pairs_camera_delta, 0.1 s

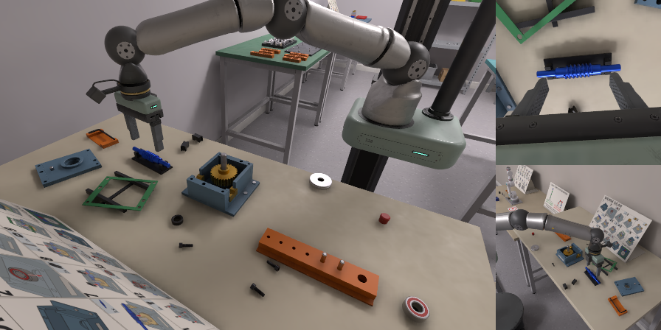R -261 -64 665, -4 81 58, -83 -35 44, 84. Base. Camera 421, 4 -81 -59

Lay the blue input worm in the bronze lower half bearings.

position x=+0 y=+1 z=+1 rotation rx=+0.0 ry=+0.0 rz=+0.1 | base forward=+0 left=+0 turn_left=+0.0
